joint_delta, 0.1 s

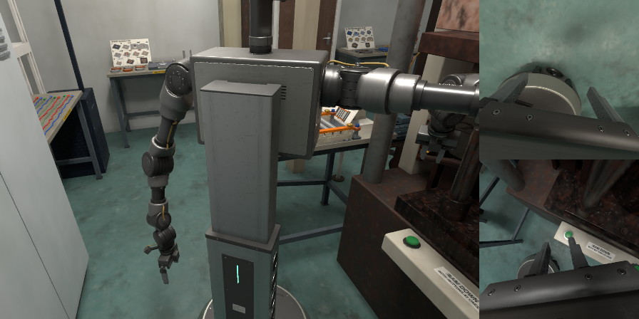R joints 82 114 -87 143 -66 -18 -49, 266 -540 1054, 41 -10 -91, -26 -96 -1, 34. L joints 1 29 -122 44 15 -18 -145, -20 385 470, 0 0 -100, 98 18 0, 110. Torso joints 835. Base. Camera -794 -251 1549, 82 31 -48, 34 -94 -2

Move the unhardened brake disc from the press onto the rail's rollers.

R501504501503500501499500 L498499500498503499500500 B533499455
